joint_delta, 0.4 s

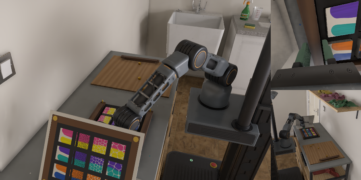R joints -55 53 71 -13 50 62, 426 469 35, 21 0 -98, 1 -100 0, 32. Torso joints 489. Base. Camera 221 1071 737, 19 -82 -54, -97 -25 4

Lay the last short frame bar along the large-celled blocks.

R515435550505512480506 B500500500
